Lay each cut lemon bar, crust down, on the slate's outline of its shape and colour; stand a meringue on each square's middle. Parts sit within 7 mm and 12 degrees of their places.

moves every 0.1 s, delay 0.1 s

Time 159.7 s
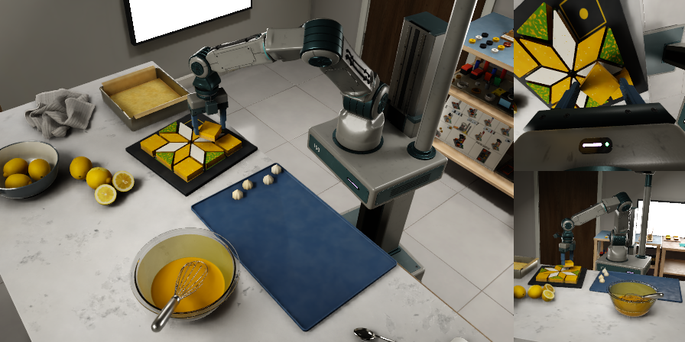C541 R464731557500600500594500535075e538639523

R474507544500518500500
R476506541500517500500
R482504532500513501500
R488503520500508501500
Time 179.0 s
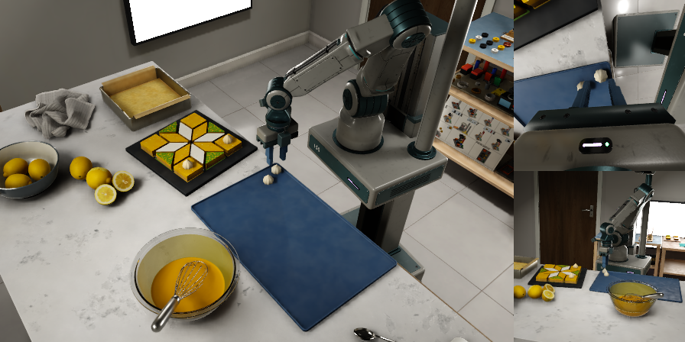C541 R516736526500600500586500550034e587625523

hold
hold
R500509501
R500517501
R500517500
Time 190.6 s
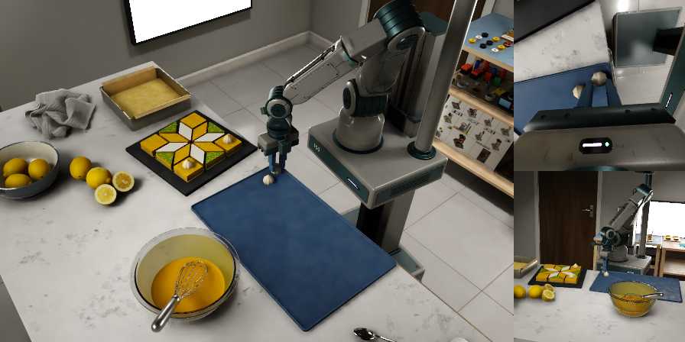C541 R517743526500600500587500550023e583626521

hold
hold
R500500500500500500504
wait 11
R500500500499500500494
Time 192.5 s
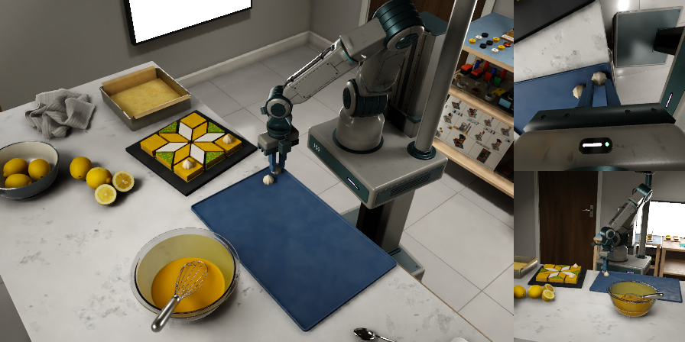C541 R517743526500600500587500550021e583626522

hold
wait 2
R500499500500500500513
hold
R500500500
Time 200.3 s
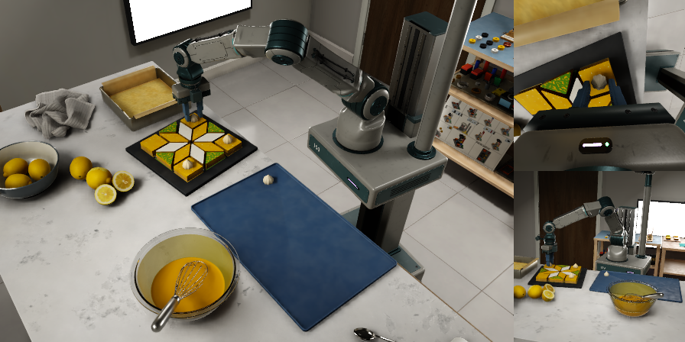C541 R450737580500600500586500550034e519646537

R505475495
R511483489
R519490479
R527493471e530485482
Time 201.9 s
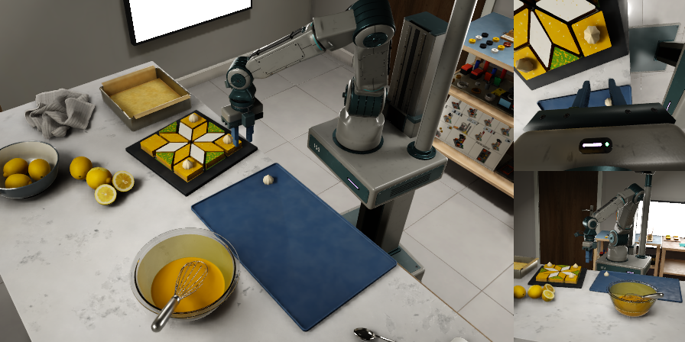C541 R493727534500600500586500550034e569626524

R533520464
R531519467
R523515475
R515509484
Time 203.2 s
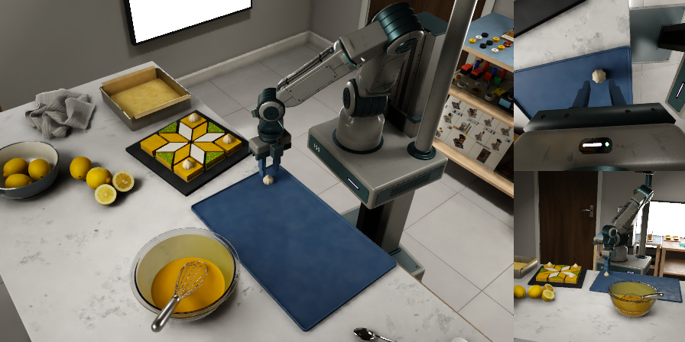C541 R511739515500600500586500550034e581628519

R499513500
hold
hold
hold
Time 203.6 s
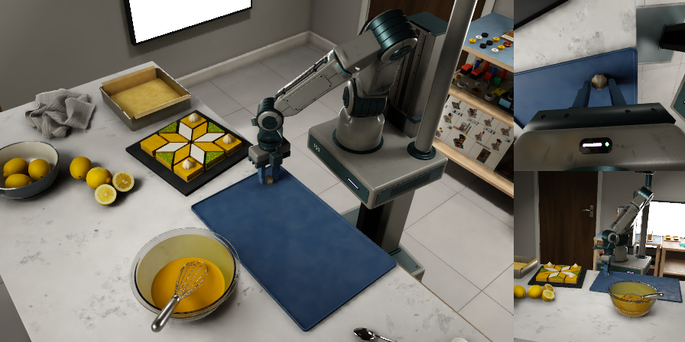C541 R511745515500600500586500550034e578630516

R500500500500500500491
hold
hold
hold
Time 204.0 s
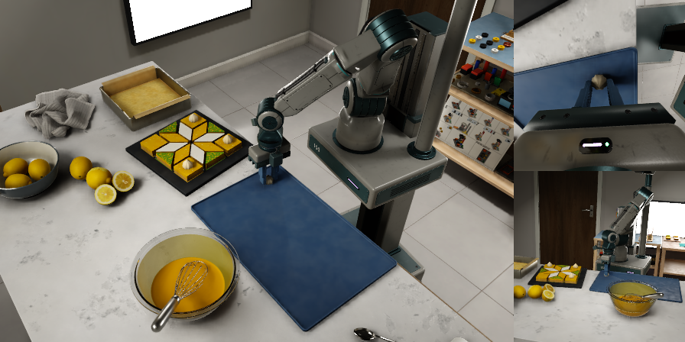C541 R511745515500600500586500550028e578630516

hold
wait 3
R500490500
R499480501
R494471503e510492511
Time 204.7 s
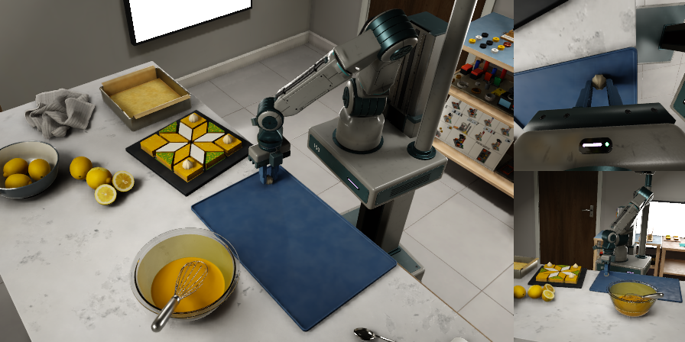C541 R510744515500600500586500550026e579630516

R485470506e503494508
R472475511e488498503
R460483517e473503498
R452490520e464509494
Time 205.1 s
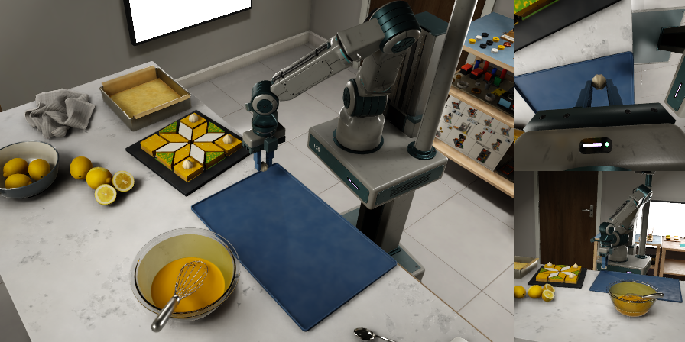C541 R505732517500600500586500550026e579627520

R450493520e460512493
R450496520
R450497521
R450499521
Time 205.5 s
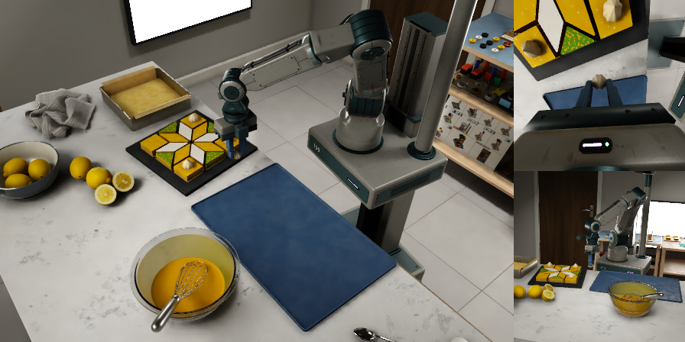C541 R484729525500600500586500550026e563632517

R450499521
R450499520
R450499520
R451500520e457524506
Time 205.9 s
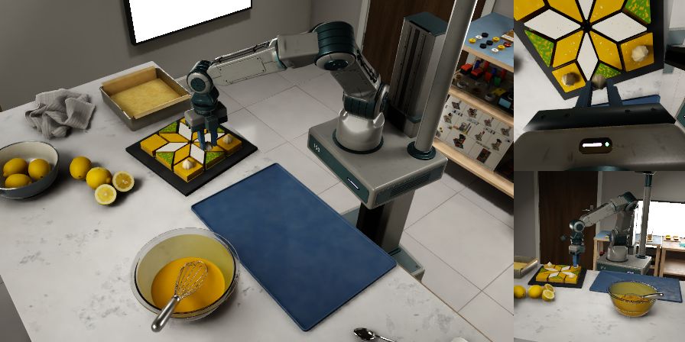C541 R463728534501600500586499550026e544639518

R451502521
R450504520
R450506520
R452507520500500501500
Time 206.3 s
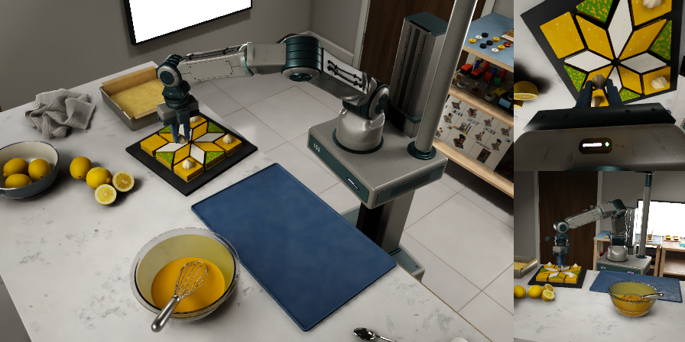C541 R443729542501600500586499550026e525650522

R456507518
R466505514
R478503509
R490501503
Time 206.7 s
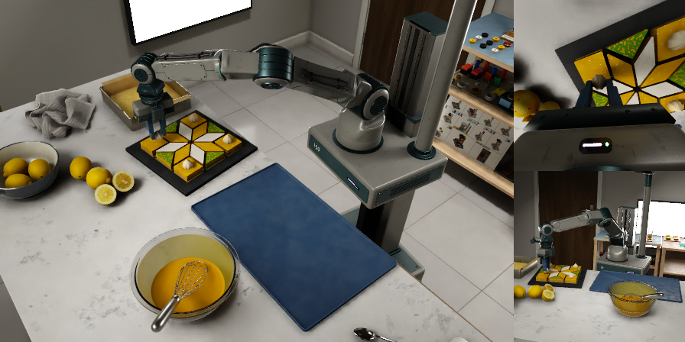C541 R425732550501600500586499550026e510661532

hold
hold
hold
R499507500
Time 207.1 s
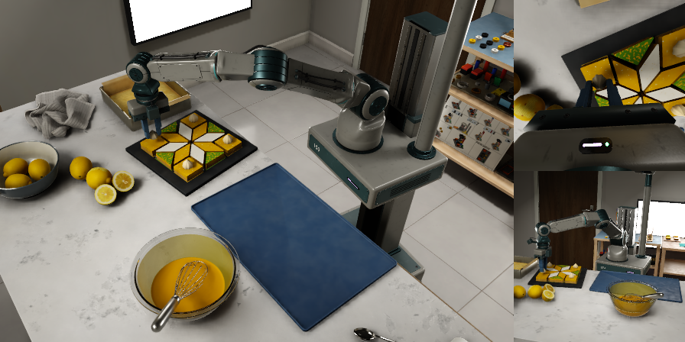C541 R422732550500600500586500550026e508663534

R499513500
R499515500
R499509500
R500505500
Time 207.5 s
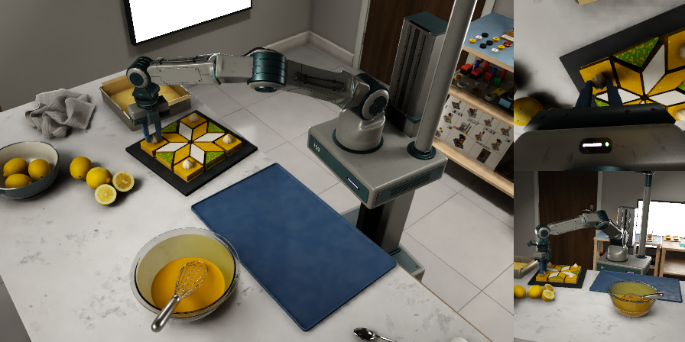C541 R422736550500600500586500550026e507665533

R500502500500500500508
hold
R500500500
hold
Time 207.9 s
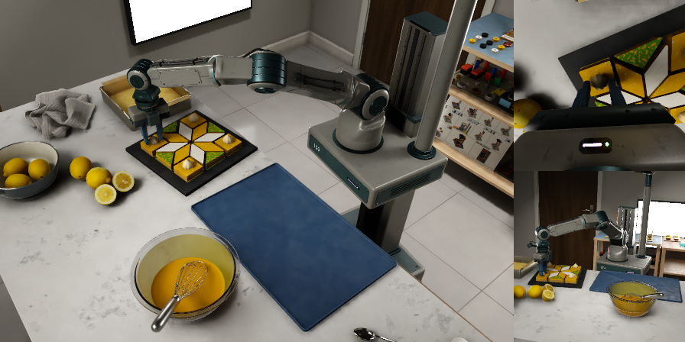C541 R422738550500600500586500550034e507665533

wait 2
R500487500e502498500
R501475500e503494501
R504474501
R509481501
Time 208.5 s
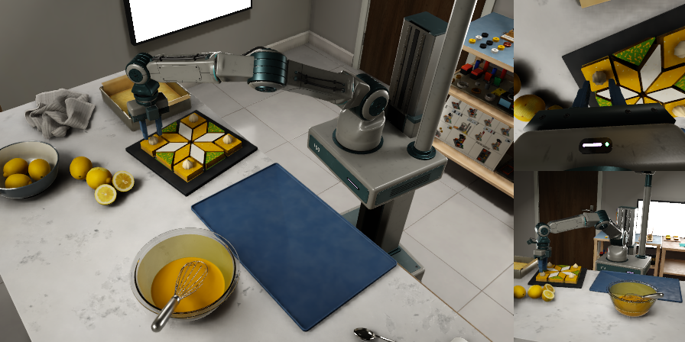C541 R422731550500600500586500550034e508664533

R516478502
R523468503500500500540
R528458503500501500540
R528455503500501500540
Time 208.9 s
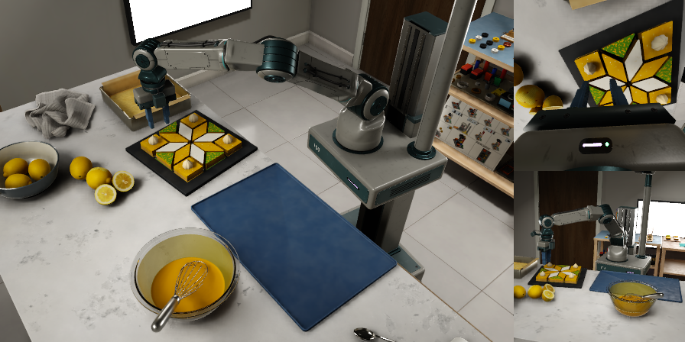C541 R429720551500600500586500550054e514656532

R527457503500500499540
R526462503500500499532e524477499
R520473503
R513483502
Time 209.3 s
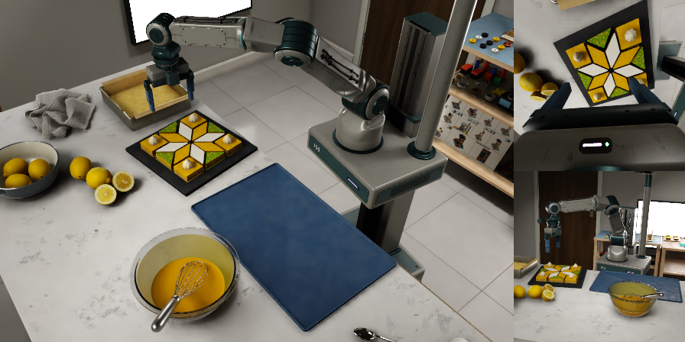C541 R440703553500600500587500550110e525644532

R505493501
hold
hold
hold
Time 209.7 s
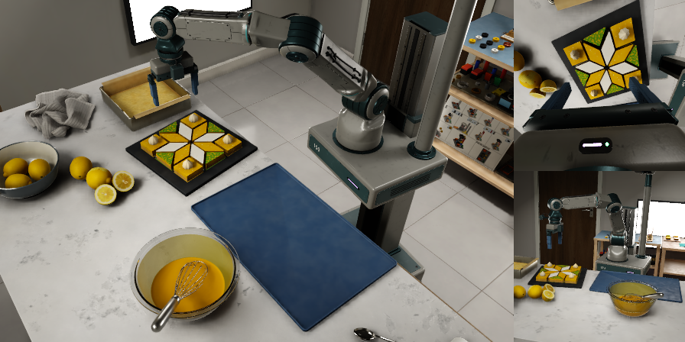C541 R443700553500600500587500550110e528641532

hold
hold
hold
hold
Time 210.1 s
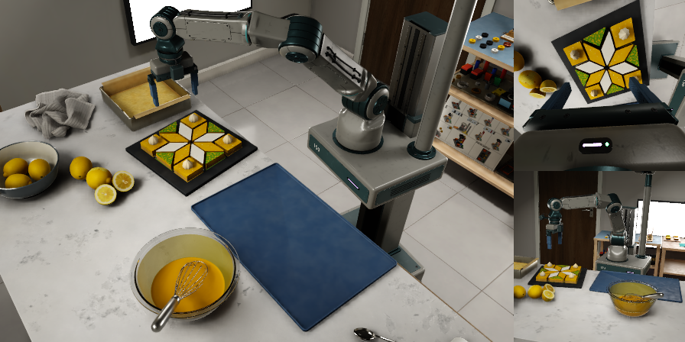C541 R442700553500600500587500550110e528641532

hold
hold
hold
hold
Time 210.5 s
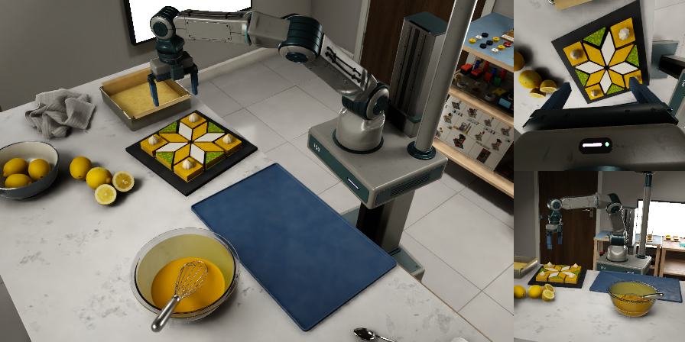C541 R442700553500600500587500550110e528641532

done
